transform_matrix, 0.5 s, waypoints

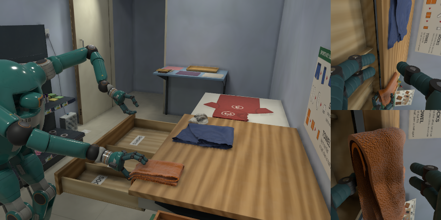R 778 -98 860, 98 0 -18, 18 0 98, 72, tips 0 -45 146, 12 44 147, -12 44 146. L 569 320 977, 89 -15 -43, 42 -7 90, 32, tips 0 25 145, 12 -24 147, -12 -24 147. Base. Camera 1145 -1020 1476, -27 91 -33, 96 29 3
right matrix: -0.001 0.177 0.984 0.778 1.000 -0.003 0.002 -0.098 0.004 0.984 -0.177 0.860; gripper: 0.072; thumb: 0.000 -0.045 0.146; index: 0.012 0.044 0.147; middle: -0.012 0.044 0.146
left matrix: 0.169 0.422 0.891 0.569 0.986 -0.071 -0.153 0.320 -0.002 0.904 -0.428 0.977; gripper: 0.032; thumb: 0.000 0.025 0.145; index: 0.012 -0.024 0.147; middle: -0.012 -0.024 0.147
base: 0.000 0.000 0.000

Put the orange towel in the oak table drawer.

right matrix: -0.001 0.178 0.984 0.778 1.000 -0.003 0.002 -0.098 0.003 0.984 -0.178 0.859; gripper: 0.057; thumb: 0.000 -0.039 0.146; index: 0.012 0.035 0.147; middle: -0.012 0.034 0.146
left matrix: 0.169 0.422 0.891 0.570 0.986 -0.071 -0.153 0.321 -0.001 0.904 -0.428 0.977; index: 0.012 -0.024 0.146
base: 0.001 0.000 0.000
